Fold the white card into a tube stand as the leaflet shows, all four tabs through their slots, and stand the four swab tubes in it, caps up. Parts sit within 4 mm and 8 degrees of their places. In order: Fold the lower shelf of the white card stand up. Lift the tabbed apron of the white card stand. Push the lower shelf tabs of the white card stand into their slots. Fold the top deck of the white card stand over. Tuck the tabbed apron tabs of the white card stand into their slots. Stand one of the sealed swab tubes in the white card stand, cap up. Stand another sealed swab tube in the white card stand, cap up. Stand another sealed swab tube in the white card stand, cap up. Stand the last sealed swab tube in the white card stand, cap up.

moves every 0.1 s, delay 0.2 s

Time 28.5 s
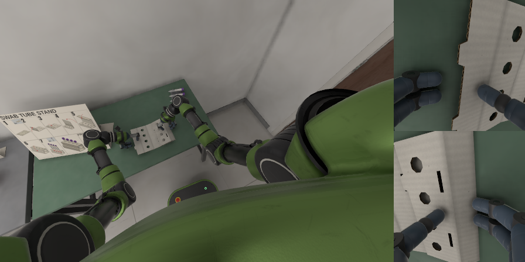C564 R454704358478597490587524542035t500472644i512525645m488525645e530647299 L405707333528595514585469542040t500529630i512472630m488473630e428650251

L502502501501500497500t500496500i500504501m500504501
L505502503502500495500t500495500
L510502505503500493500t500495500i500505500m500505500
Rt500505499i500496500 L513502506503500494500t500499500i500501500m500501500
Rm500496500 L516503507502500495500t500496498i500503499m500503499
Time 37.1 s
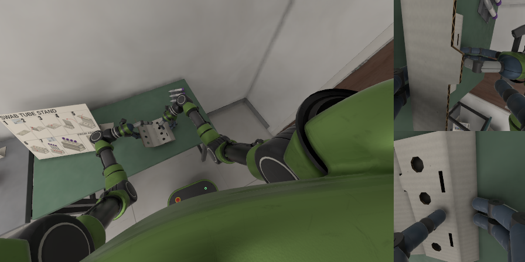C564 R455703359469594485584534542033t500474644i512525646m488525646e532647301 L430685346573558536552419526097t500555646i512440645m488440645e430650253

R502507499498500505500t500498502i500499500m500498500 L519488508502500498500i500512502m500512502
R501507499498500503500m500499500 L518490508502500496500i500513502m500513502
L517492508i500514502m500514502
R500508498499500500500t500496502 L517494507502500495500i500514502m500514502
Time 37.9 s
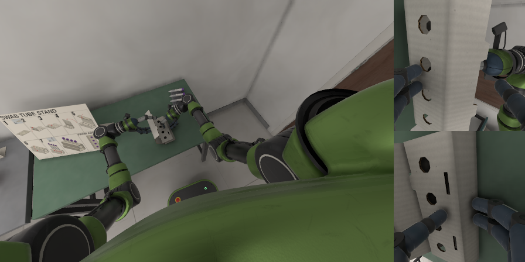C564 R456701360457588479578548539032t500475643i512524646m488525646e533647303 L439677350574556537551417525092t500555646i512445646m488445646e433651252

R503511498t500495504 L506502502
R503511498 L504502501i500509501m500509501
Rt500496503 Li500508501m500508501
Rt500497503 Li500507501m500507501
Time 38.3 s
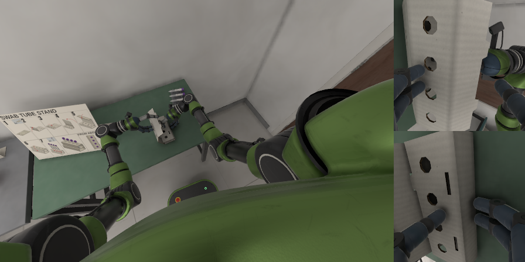C564 R457701360456587478578549539036t500474644i512526647m488526647e533646303 L441676351574556537551417525089t500555646i512449647m488449647e434651252

L504502501i500506501m500506501
Li500505501m500505501
Li500505500
Rt500500501 L504502501i500504500m500504501
R499511496
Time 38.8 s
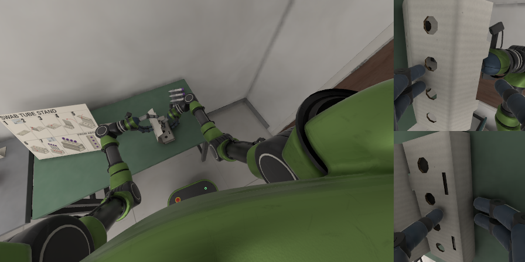C564 R458701361455587478578549539039t500470646i512527647m488526647e534646303 L440676351574556537550417525089t500555646i512449647m488449647e434651252

R500511497t500501501 Li500503500m500503501
R500511498 L503503500
R501511498t500502500 Li500502500m500503500
R501511499 Lm500502500
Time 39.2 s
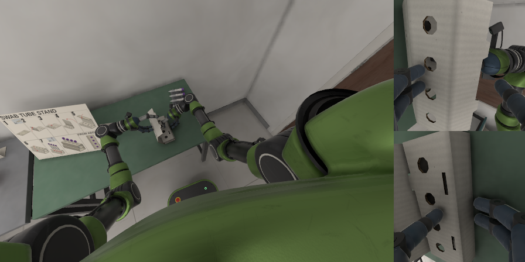C564 R458701361455587478578550539039t500470646i512527647m488526647e534646303 L440676351574556537550417525089t500555646i512448647m488448647e434651252

Rt500504500 Li500501500
Rt500505500 Lm500502501
R500508498t500507499 L503502501i500501501m500501501
Rt500508499 Li500501501
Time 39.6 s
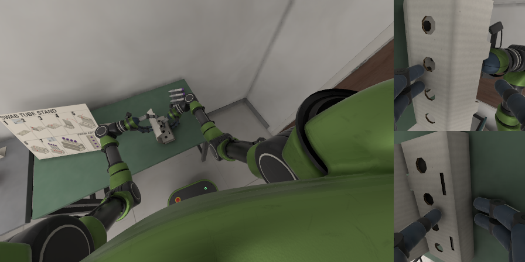C564 R458702361456587478578549539041t500468646i512527647m488526647e534646304 L440676351574556537550417525090t500555646i512448646m488448647e434651252

Li500500501m500501501
R500508498501501497500t500509499
R497506496502500494500t500509499 L505501502m500501500
R494504495504500491500t500510499 L506501503m500500499
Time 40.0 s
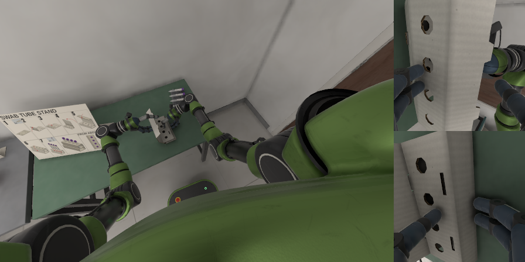C564 R458702361456587478578549539041t500468646i512526646m488526646e534646304 L441676351575555537549417524090t500555646i512447647m488447647e434651252

R494504494505500488500t500510499 L508500504m500500499
R495505495505500488500 L509500504i500501500m500501500
R497506496504500490500 L511500505501500498500
R498508496503500492500 L513500506501500497500
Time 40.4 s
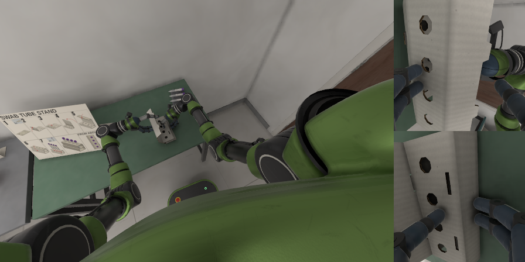C564 R456701360461590481580543541035t500474645i512526646m488526646e533646303 L441675352575555537550417525093t500555646i512445647m488445646e434651252

Rt500501501 L516501507i500505501m500505502
Rt500499502 L518501508i500507501
R501511497t500496503i500498500m500498500 L520502508i500510502m500509503
Rt500494503 L521503509502500497500i500512502m500511503
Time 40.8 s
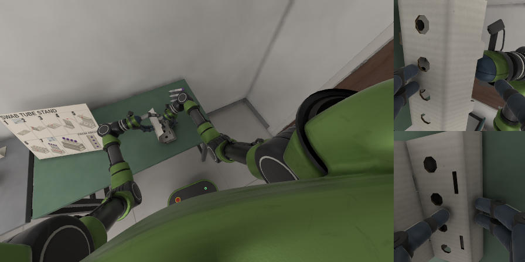C563 R456700360468593484583536542031t500480643i512528647m488528647e532647302 L443675353574555537549417525097t500555646i512440646m488441645e435651253

Rt500491504i500496500m500496500 L521504509i500514502m500513503
Rt500489504m500495499 L521506509i500516502m500515503
Rt500487504i500495499 L519507508i500517502m500516503
Rt500484505i500495499m500494499 Li500518502m500517503
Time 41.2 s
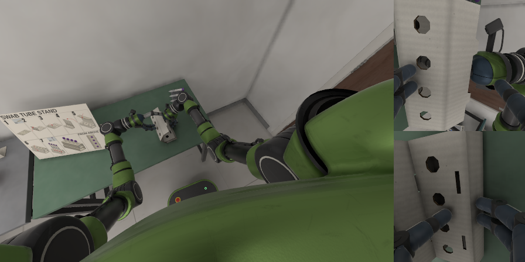C563 R456700361468594485584535542030t500482643i512529647m488529647e532647303 L447674355573557537551418526099t500555646i512438645m488439645e436651254

Rt500484505i500495499 Li500519502m500518503
Rt500488503i500494499m500494499 Li500519502m500518503
Rm500494499 Li500518502
Rt500497500i500494499m500494499 Li500517502m500516503
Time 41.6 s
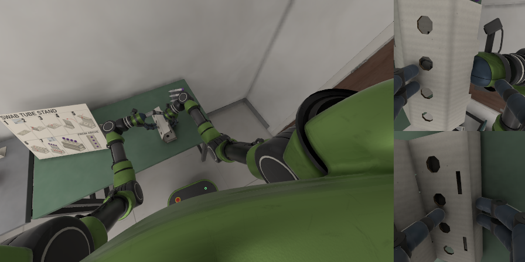C563 R456700361467593484583536542041t500470646i512529647m488529647e532647303 L448674356573558537552419526095t500555646i512442645m488442645e436651254

Rt500499500m500494500 Li500516502
Rt500502500m500493500 L510505503
Rt500503500i500493500
Rt500504500
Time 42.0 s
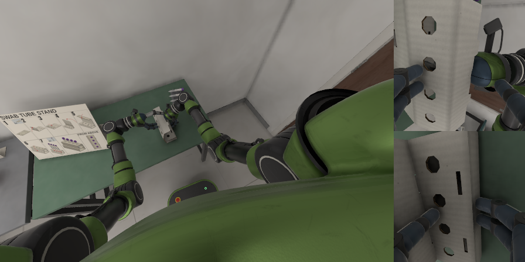C563 R457700361468593484583536542045t500465647i512528646m488528646e532647302 L448674356573557537551418526091t500555646i512447646m488447646e436651253

Rt500505500m500492500
Rt500506499 L512505504i500513501m500512502
Rt500507498i500491499m500491499 L514505505m500511502
Rt500508498m500490499 L514505505
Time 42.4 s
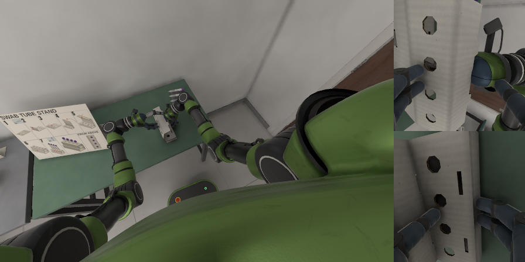C563 R457700361468593485583536542045t500466647i512529647m488529647e532647302 L449674356573557537551418526090t500555646i512447647m488447647e436651253

Rt500509498i500490499m500489499 L513506505i500512501
Rt500509499 Lm500510502
Rt500510499i500489499m500488499
Ri500488499 Li500511501
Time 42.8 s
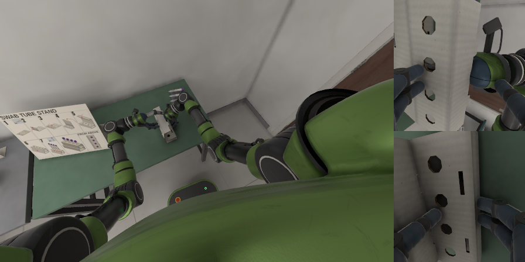C563 R457700361468593485584536542044t500468646i512529647m488530647e532647302 L450674356573557537551418526090t500555646i512447647m488447647e436651254

Rt500511498m500486498 Lm500509502
Ri500487498 Li500510501
R497510495t500511498i500486498m500485498 L507505501
R501509496t500511498 L501504499m500508503
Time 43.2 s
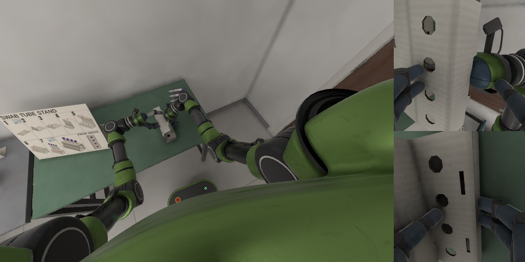C563 R457700361468593485584536542044t500469646i512530647m488530647e532647302 L450674357573557537551418526090t500555646i512447647m488448647e436651254

R503504498t500512498i500485498m500484497 L493503495i500509501m500507502
R504498498 L483501491503500494500m500506502
R510494501499500502500t500513498m500486497 L471499485503500494500i500504501m500503501
R520492508495500509500i500490497 L460498479503500495500i500496500m500498500
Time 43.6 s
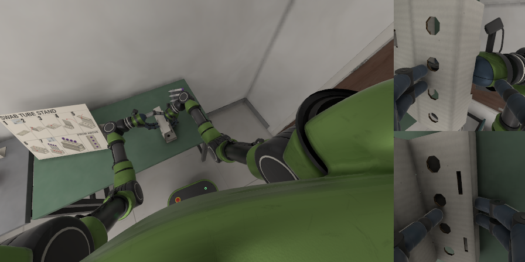C564 R458700360468593484583536542038t500470646i512526647m488526647e532647302 L448675355574555537549417525085t500555646i512453648m488452648e436651253

R532487514493500514500t500507498m500495498 L456499476i500492499m500493498
R532484516494500514500t500495501i500507501m500507501 L465500480i500491499m500493498
R523488511t500491501i500510502m500511502 Li500494499
Rt500491502i500510502m500511502 Lm500497499
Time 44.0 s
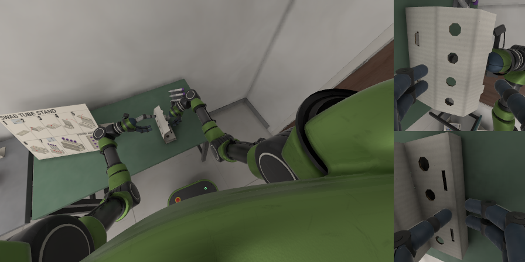C564 R465697363459589479580546540015t500482644i512515644m488514644e536647302 L437674349577550539545414522087t500555646i512450648m488450648e433651251

Ri500506501
L499500499
hold
hold
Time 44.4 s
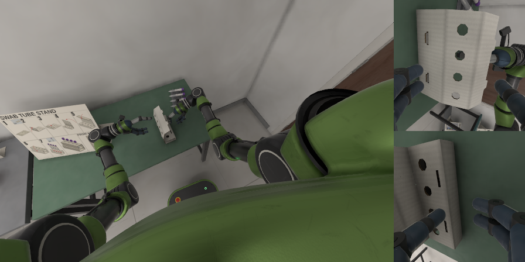C564 R468695365454586478577551539035t500473646i512525647m488525646e538647303 L433674347577550539545413522092t500555646i512446647m488446647e431651251

hold
R508494502499500502500 L496499497
R513489505498500504500 L491499494
R513489505498500504500 L491499494
hold
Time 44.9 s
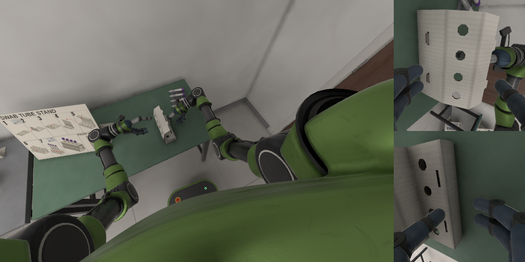C564 R468695365454586478577551539036t500473646i512526647m488526646e538647304 L433674347577550539545414522092t500555646i512446647m488446647e431650251

hold
hold
hold
hold
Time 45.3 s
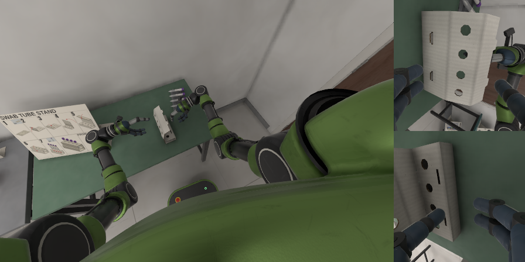C564 R471692366451584476575554538036t500473646i512526647m488526646e539646305 L430674345577550539545414522092t500555646i512446647m488446647e430650251

hold
R501499498 L501499499
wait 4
R503475501502500494500t500502499i500498500m500499500 L500509499499500501500t500492500i500508500m500508500
R505451501505500489500t500506498i500496499m500497499 L500519499499500502500t500488497i500511498m500512498
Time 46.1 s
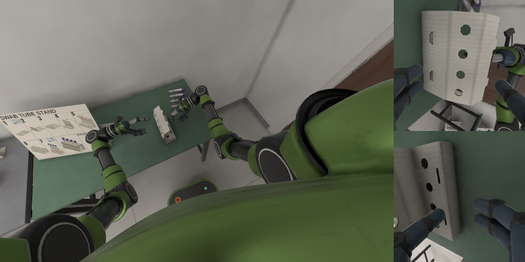C564 R472691366451584476575554538036t500473646i512526647m488526646e539647304 L430674345577550539545414522092t500555646i512446647m488446647e430650251

R498432498507501485500t500502500i500499500m500499500 L499527499498501503500t500488496i500511496m500512496
R487430492508501483500t500504499i500497499m500497499 L499529498498501503500t500487488i500512489m500512489
R470439484509501482500t500498501i500501500m500500501 L499530498498501503500t500487486i500513486m500513486
R457453478509500481500 L500530499498500503500t500489488i500512488m500511488
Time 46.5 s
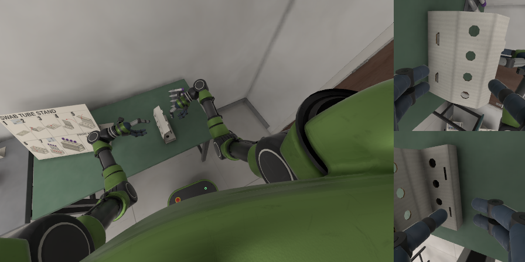C564 R473683367457588479579548539031t500476644i512524646m488525646e538647304 L430678345577551539546414523075t500546644i512454646m488454646e430650251

R447474473509500482500 L501529500498500504500t500499500i500501500m500501500
R445494472508500483500 L504527501498500504500t500493497i500504498m500504498
R457514477507500486500 L508523503499500504500t500498498i500502498m500502498
R474527485506500489500 L513519505499500504500t500499497i500502496m500502496
